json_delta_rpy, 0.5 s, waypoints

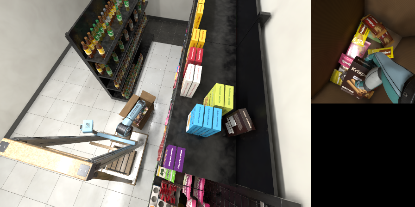R 698 -16 195, -69 43 -58, 58 -16 -80, 55, tips 15 12 124, 21 82 125, 4 81 125, -12 81 122, -27 91 108. Camera 46 -499 2352, 38 10 -92, 24 -97 -1

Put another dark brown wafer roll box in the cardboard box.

{"arm": {"position": {"x": 20.9, "y": -6.3, "z": 0.3}, "grip": 0.66, "thumb": {"thumb_x": 0.2, "thumb_y": -3.9, "thumb_z": 0.0}, "index": {"index_x": 0.0, "index_y": 3.9, "index_z": 0.3}, "middle": {"middle_x": 0.0, "middle_y": 5.3, "middle_z": -0.3}, "ring": {"ring_x": 0.0, "ring_y": 6.1, "ring_z": 0.0}, "little": {"little_x": 0.0, "little_y": 4.3, "little_z": -1.3}}}
